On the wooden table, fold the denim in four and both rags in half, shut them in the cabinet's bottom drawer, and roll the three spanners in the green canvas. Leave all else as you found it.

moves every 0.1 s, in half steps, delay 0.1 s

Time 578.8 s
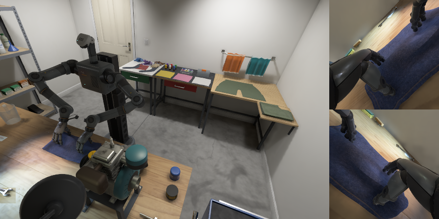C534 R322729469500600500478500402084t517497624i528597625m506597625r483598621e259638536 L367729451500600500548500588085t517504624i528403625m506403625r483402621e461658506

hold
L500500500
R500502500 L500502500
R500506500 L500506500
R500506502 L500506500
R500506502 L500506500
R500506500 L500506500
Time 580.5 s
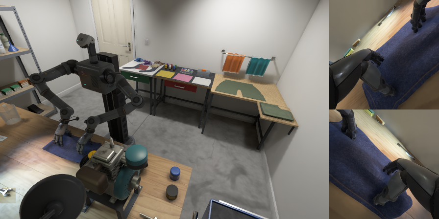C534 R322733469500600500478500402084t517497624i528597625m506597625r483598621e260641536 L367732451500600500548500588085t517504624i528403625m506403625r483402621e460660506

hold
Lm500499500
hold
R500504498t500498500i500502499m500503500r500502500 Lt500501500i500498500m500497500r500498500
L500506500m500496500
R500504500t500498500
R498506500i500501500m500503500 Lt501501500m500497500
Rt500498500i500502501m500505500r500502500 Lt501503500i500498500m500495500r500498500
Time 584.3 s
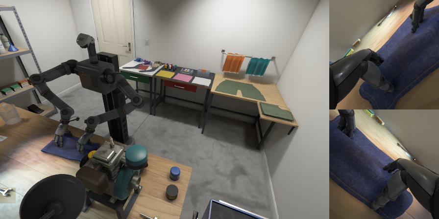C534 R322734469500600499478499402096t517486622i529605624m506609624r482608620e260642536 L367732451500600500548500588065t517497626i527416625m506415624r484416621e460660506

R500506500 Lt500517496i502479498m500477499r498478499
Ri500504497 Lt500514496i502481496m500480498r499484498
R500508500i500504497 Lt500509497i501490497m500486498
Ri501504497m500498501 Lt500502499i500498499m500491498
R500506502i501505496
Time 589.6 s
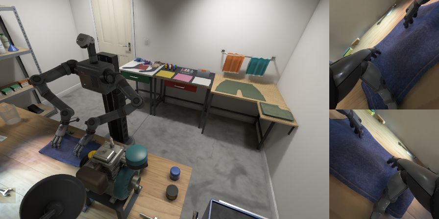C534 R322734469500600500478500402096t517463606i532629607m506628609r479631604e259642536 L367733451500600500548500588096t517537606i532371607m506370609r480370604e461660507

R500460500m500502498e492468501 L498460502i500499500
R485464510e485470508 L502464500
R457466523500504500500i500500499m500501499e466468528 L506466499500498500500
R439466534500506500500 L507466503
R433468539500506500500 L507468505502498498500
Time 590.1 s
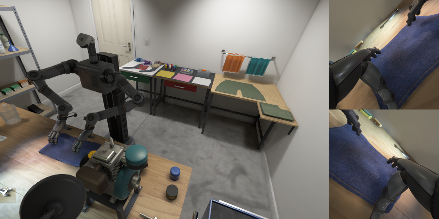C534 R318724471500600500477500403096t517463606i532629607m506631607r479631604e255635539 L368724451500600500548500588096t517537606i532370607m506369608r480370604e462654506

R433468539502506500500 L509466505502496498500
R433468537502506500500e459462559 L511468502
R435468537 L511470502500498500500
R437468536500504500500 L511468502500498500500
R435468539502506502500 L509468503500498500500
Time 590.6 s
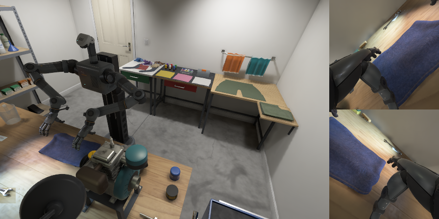C534 R300715481501600500472500404096t517463606i532629606m506631607r479631604e243626555 L371715452501600501546499589096t517537606i532370607m506369608r480370604e465648506

R433470539502506502500e473466571 L509468503500498500500
R433468537502506500500e479466574 L511468502500496500500
R435468537500506500500e486470575 L511468502
R437468538500506500500e488470579 L509468503
R435468539502506500500 L509466503500498500500
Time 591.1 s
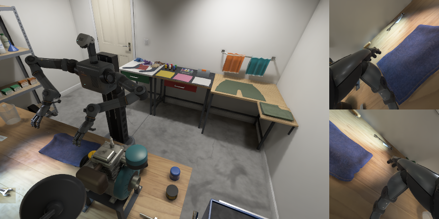C534 R280705493500600500466500406096t517463606i532629606m506631607r479631604e235616580 L374705453501600501543499590096t517537606i532370607m506369608r480370604e468638508

R433470537502506500500 L509468503500496500500
R433468537502506500500 L511470502
R435468537502506500500 L511468502502498500500
R435468539500506502500 L509468503502498500500
R450476530 L506474501500498500500
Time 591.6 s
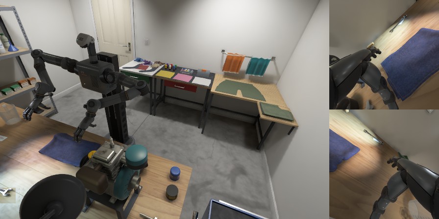C534 R262697503501600501461501408096t517463606i532629606m506631607r479631604e237611603 L376696453501600501541499591096t517537606i532370607m506369608r480370604e469628510

R476488514
hold
hold
hold
hold
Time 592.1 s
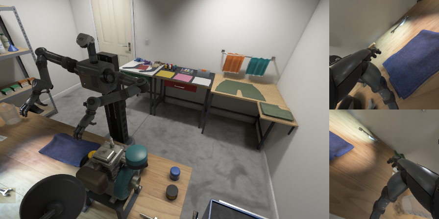C534 R258694506500600501460501408096t517463606i532629606m506631607r479631604e238610606 L377694453500600501540499591096t517537606i532370607m506369608r480370604e469627510

hold
hold
R498500500
hold
hold
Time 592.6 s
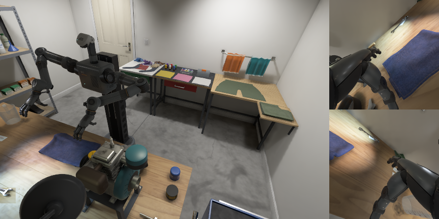C534 R258694506500600501460501408096t517463606i532629606m506631607r479631604e238610606 L377694453500600501540499591096t517537606i532370607m506369608r480370604e469627510

hold
Li500501501
Lt500495505i499507506m500503503r500501501
Lt500488510i499512510m500510508r501507506
Lt500480514i498519514m500517513r501511510
Lt500482511i498518511m500519513r502520515
Lt500486507
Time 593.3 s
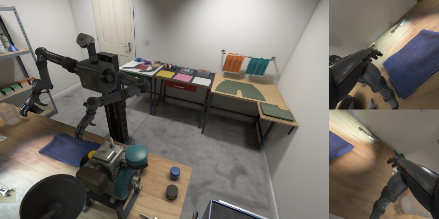C534 R257694506500600501460501408096t517463606i532629606m506631607r479631604e238610606 L377694453500600501540499591096t517527615i531380616m506378615r480375609e469627510

Lt500493503m500509505
Lt500497501m500504502r501506503
hold
Ri500499502 Li500497499
Rt500505505i499494507m500497504r500499501
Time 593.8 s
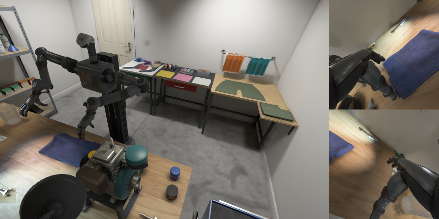C534 R257694506500600501460501408096t517463606i532629606m506631607r479631604e238610606 L377694453500600501540499591096t517513622i529397625m506393625r482392621e469627510

Rt500513510i499488511m500491508r501493507
Rt500520514i498483514m500481515r501489510
Rt500518511i498484511m500480514r502479515
Rt500513506i499488507m500485509r502484511
Rt500506503i499492504m500492504r501489507
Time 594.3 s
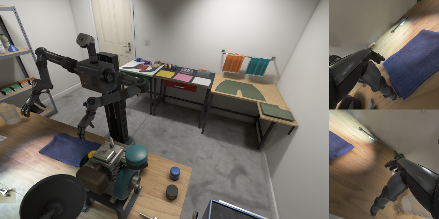C534 R257694506500600501460501408096t517483620i530612621m506613623r481616616e238610606 L377694453500600501540499591096t517513622i529396624m506393625r482393621e469627510

Rr501494503
hold
Rm500499500
hold
hold
B499500500
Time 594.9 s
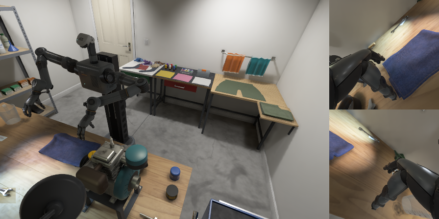C534 R257694506500600501460501408096t517487622i529606623m506607625r482607621e238610606 L377694453500600501540499591096t517513622i529396624m506393625r482393621e469627510

B492500500
B482500500
B470500500
B460500500
B450500501
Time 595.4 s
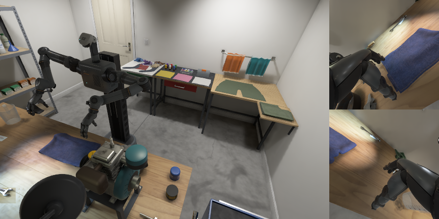C534 R261695514500600501460501408096t517487622i529606623m506607625r482607621e240610613 L380694461501600502540498591096t517513622i529395624m506393625r482393621e472627517

B443500501
L503498504 B438500501
B435500500
B435500500
B436500500
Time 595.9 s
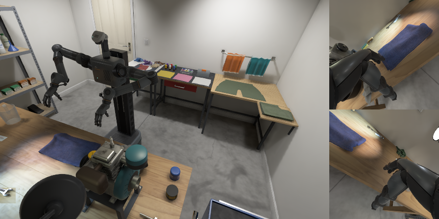C534 R274694544500600501460501408096t517487622i529606623m506607625r482607621e253610641 L394694492500600501540499592096t517513622i529395624m506393625r482393621e485626546

B439500501
B445500501
B452500501
B461500500
B471500500
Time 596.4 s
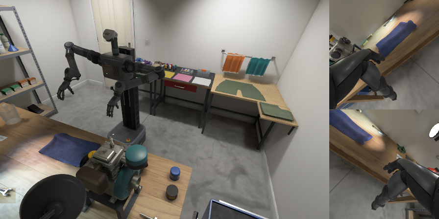C534 R287694572500600500461500408096t517487622i529606623m506607625r482607621e266610670 L407694520500600501540499592096t517513622i529395624m506393625r482393621e498626575

B482500500
hold
hold
B500500500
hold
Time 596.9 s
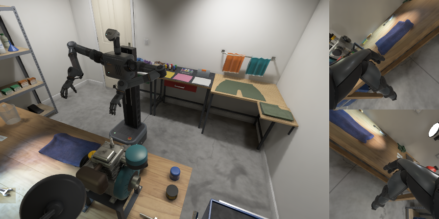C534 R289694577500600501461501408096t517487622i529606623m506607625r482607621e269610678 L409694525500600501540499592096t517513622i529395624m506393625r482393621e501626583

hold
hold
hold
hold
hold
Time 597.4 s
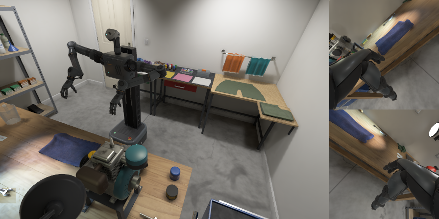C534 R289694577500600501461501408096t517487622i529606623m506607625r482607621e269610678 L409694526500600501540499592096t517513622i529395624m506393625r482393621e501626583

hold
hold
hold
hold
hold
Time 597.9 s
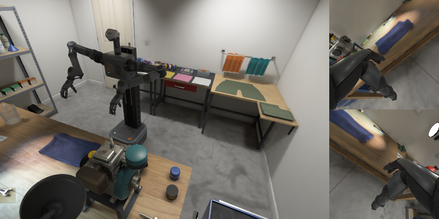C534 R289694577500600501461501408096t517487622i529606623m506607625r482607621e269610678 L409694526500600501540499592096t517513622i529395624m506393625r482393621e501626583

hold
hold
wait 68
B500500502
B500500507
B500500514
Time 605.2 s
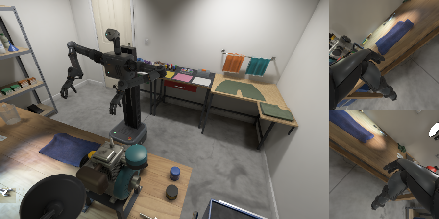C534 R290694577500600501461501408096t517487622i529606623m506607625r482607621e269610677 L410694526500600501539499592096t517513622i529395624m506393625r482393621e502626583

B500500522
L502500500 B500500528
B500500534
R502500500 B500500539
L502500502 B500500545
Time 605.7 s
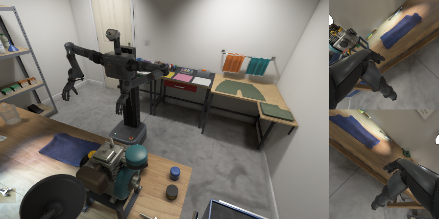C534 R298694567500600501470501405096t517487622i529606623m506607625r482607621e268610667 L423694528500600501531499595096t517513622i529395624m506393625r482393621e508626592

B500500550
R502498500 B500500555
B500500560
R502500498 B500500565
B500500569
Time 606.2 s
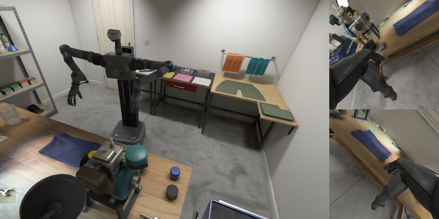C534 R320694549500600501490501400096t517487622i529606623m506607625r482607621e269610642 L449694536500600501511499599096t517513622i529395624m506393625r482393621e519626615

B500500573
B500500575
B500500579
L502500502 B500500582
B500500584
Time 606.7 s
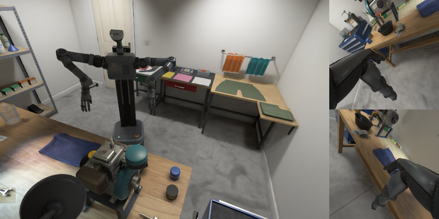C534 R354694532500600501518501402096t517487622i529606623m506607625r482607621e280610607 L482694556500600501482499598096t517513622i529395624m506393625r482393621e527626650

B500500586
B500500586
B500500586
B500500585
B500500584
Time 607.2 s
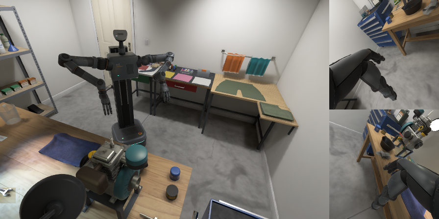C534 R398694525499600501548501413096t517487622i529606623m506607625r482607621e303610573 L512694589499600501452499588096t517513622i529395624m506393625r482393621e523625692

B500500584
B500500582
B500500579
B500500577
B500500574
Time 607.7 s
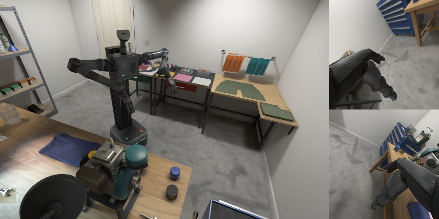C534 R439694532499600500573501431096t517487622i529606623m506607625r482607621e334610549 L528694627499600501428499569096t517513622i529395624m506393625r482393621e508625730

B500500569
B500500565
L500498498 B500500561
B500500556
B500500551
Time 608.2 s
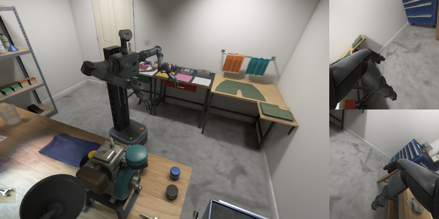C534 R470694546499600500588501452096t517487622i529606623m506607625r482607621e366610536 L533694661499600500413499549096t517513622i529395624m506393625r482393621e487625756

B500500546
R498500500 B500500540
L500500498 B500500533
R498500498 B500500527
B500500521
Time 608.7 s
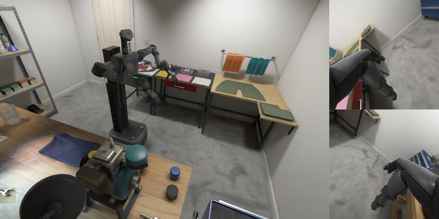C534 R487694559499600500594501466096t517487622i529606623m506607625r482607621e387610533 L531694682499600500406499535096t517513622i529395624m506393625r482393621e470626770

B500500515
R498500498 L500500498 B500500509
hold
B503500500
B508500499
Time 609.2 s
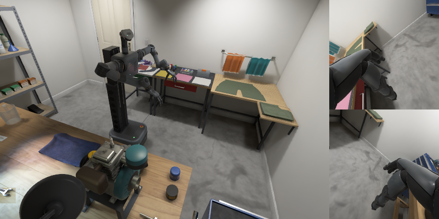C534 R490694563499600500595501470096t517487622i529606623m506607625r482607621e392610533 L530694687499600500405499531096t517513622i529395624m506393625r482393621e464626773

B512500499
B516500499
B521500500
B526500500
R502500500 B530500500
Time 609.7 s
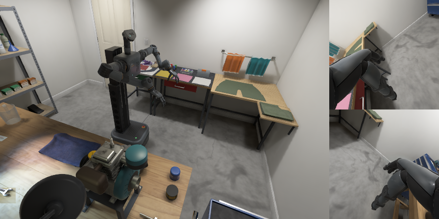C534 R498694560499600500595500470096t517487622i529606623m506607625r482607621e399610531 L538694684499600500405499531096t517513622i529395624m506393625r482393621e472626771

B533500500
B537500500
B541500500
B545500500
B549500500
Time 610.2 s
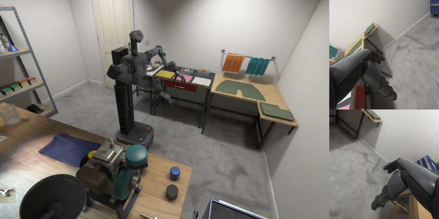C534 R517694554499600500595500470096t517487622i529606623m506607625r482607621e417610525 L557694678499600500405499531096t517513622i529395624m506393625r482393621e489626765

B551500500
B554500500
B557500500
B561500500
B563500500
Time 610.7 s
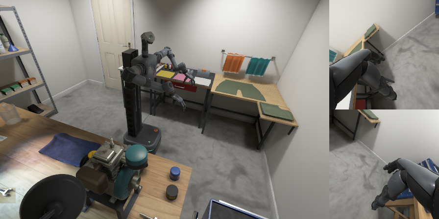C534 R545694545499600500595501470096t517487622i529606623m506607625r482607621e445610516 L585694669499600500405499531096t517513622i529395624m506393625r482393621e517626756

B565500500
B568500500
B570500500
B571500500
B572500500
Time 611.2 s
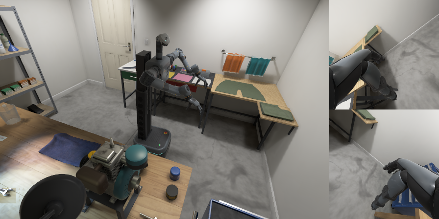C534 R584694532499600500595501470096t517487622i529606623m506607625r482607621e486610502 L624694656499600500405499531096t517513622i529395624m506393625r482393621e559626742

B573500500
B574500500
B575500500
B575500500
B575500500
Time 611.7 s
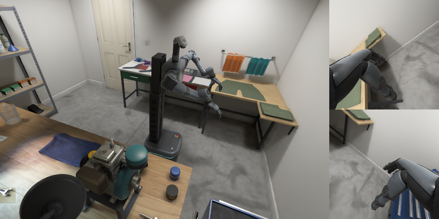C534 R623694520499600500595501470096t517487622i529606623m506607625r482607621e525610490 L663694644499600500405499531096t517513622i529395624m506393625r482393621e597626730

B576500500
B575500500
B574500500
B574500500
B571500500
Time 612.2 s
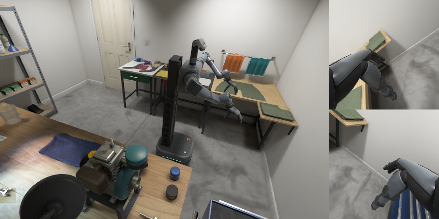C534 R658694508499600500595501470096t517487622i529606623m506607625r482607621e556610480 L698694632499600500405499531096t517513622i529395624m506393625r482393621e629626720

B571500500
B568500500
B567500500
B565500500
B562500500
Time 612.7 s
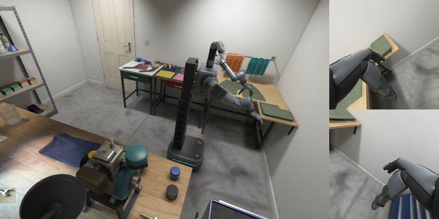C534 R697694495499600500595501470096t517487622i529606623m506607625r482607621e599610466 L737694619499600500405499531096t517513622i529395624m506393625r482393621e672626706

B559500500
B556500500
B554500500
B550500500
B546500500
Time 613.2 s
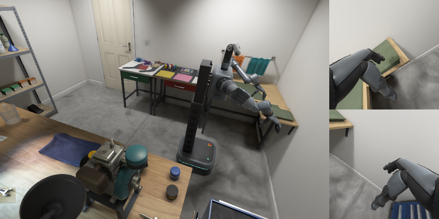C534 R726694486499600500595501470096t517487622i529606623m506607625r482607621e628610456 L766694610499600500405499531096t517513622i529395624m506393625r482393621e700626697

B543500500
B540500500
B536500500
B531500500
B528500500
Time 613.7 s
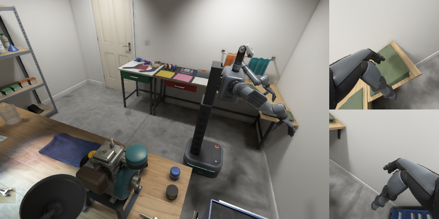C534 R745694480499600500595501470096t517487622i529606623m506607625r482607621e645610451 L785694604499600500405499531096t517513622i529395624m506393625r482393621e717626691

B524500500
B519500500
B514500500
B510500500
B506500500
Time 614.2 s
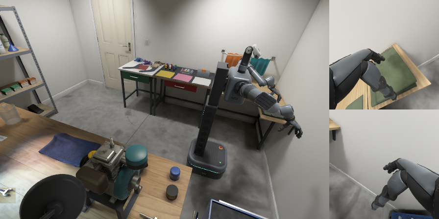C534 R755694477499600500595501470096t517487622i529606623m506607625r482607621e656610447 L795694601499600500405499531096t517513622i529395624m506393625r482393621e729626687

B502500499
B500500493
B499500483
B500500471
L499500496 B500500461
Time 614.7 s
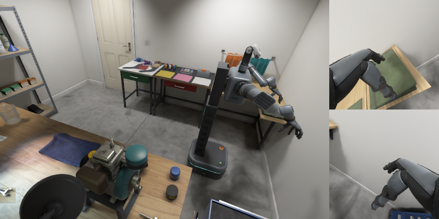C534 R751694473499600500594501465096t517487622i529606623m506607625r482607621e652610447 L796694595499600500406499535096t517513622i529395624m506393625r482393621e735626684

R499500496 B500500452
B500500445
B500500439
R498500500 B500500432
L500498498 B500500426
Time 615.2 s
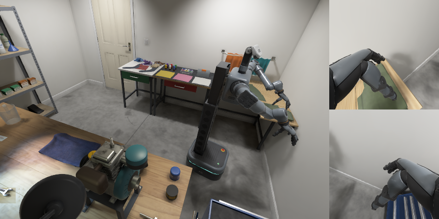C534 R727694456499600500584501446096t517487622i529606623m506607625r482607621e625610452 L798694566499600501416499554096t517513622i529395624m506393625r482393621e756627666

B500500422
R498500498 B500500420
L498500500 B500500419
B500500419
B500500420
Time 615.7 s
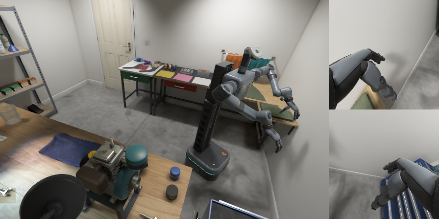C534 R693694442499600500567501426096t517487622i529606623m506607625r482607621e596610465 L790694529499600501433499575096t517513622i529395624m506393625r482393621e775627641

B500500423
B500500427
B500500433
B500500440
R502500502 B500500447
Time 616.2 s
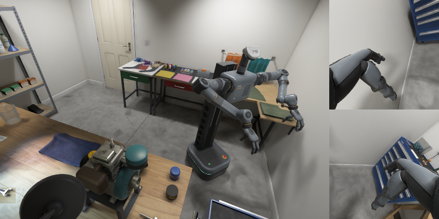C534 R655694439500600501544501410096t517487622i529606623m506607625r482607621e568610487 L772694496499600501456499590096t517513622i529395624m506393625r482393621e789627606

L502500502 B500500454
B500500463
B500500473
B500500483
R504498499 L503500504 B500500493
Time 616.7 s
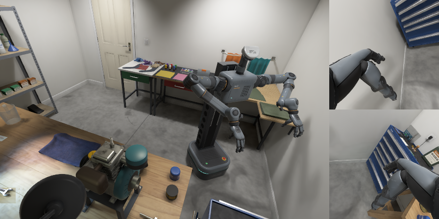C534 R636694442500600501531501405096t517487622i529606623m506607625r482607621e555610504 L760694481500600501470499595096t517513622i529395624m506393625r482393621e792627585

hold
hold
R500500500
hold
hold
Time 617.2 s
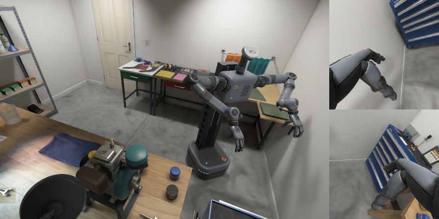C534 R635694442500600501530501405096t517487622i529606623m506607625r482607621e554610504 L760694481500600501470499596096t517513622i529395624m506393625r482393621e792626584

hold
hold
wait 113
Le501520504
Le502546510
Le499560508
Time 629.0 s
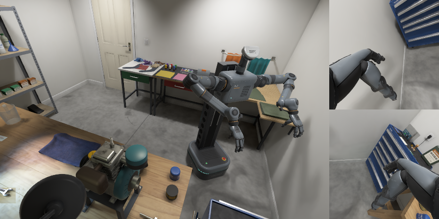C534 R635694442500600501530501405096t517487622i529606623m506607625r482607621e554610504 L760694481500600501470499596096t517513622i529395624m506393625r482393621e792631585

Le496568511
Le489584510
Le483592507
Le478592503
Le472592500
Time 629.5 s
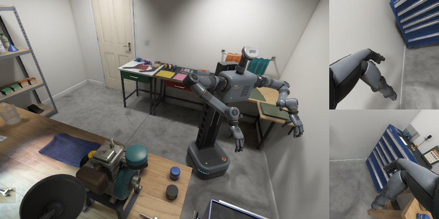C534 R635694442500600501530501405096t517487622i529606623m506607625r482607621e554610504 L760694481499600501471499596096t517513622i529395624m506393625r482393621e789653588

Le465592497
Le458590492
Le452588489
Le445584484
L500500500e440578481
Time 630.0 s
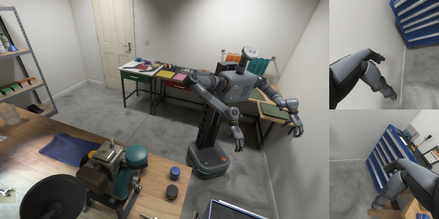C534 R635694442500600500530501405096t517487622i529606623m506607625r482607621e554610504 L760694481499600501471499596096t517513622i529395624m506393625r482393621e777677585

Le436572478
Le431566474
Le441552475
L500500500
hold
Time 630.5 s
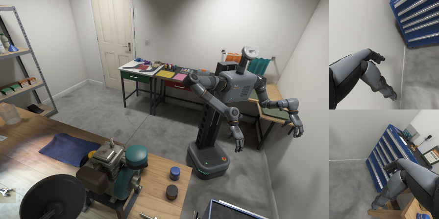C534 R635694442500600501530501405096t517487622i529606623m506607625r482607621e554610504 L760694481499600501471499596096t517513622i529395624m506393625r482393621e763691581

L500500502
hold
hold
hold
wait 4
Re496512501
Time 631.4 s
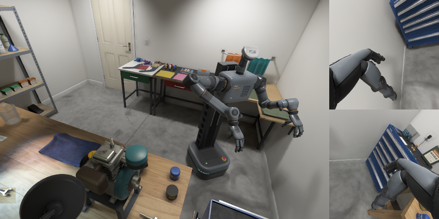C534 R635694442500600501530501405096t517487622i529606623m506607625r482607621e554610504 L760694481500600501471499596096t517513622i529395624m506393625r482393621e762692580

hold
Re494516503
R502498500
Re494518503
hold
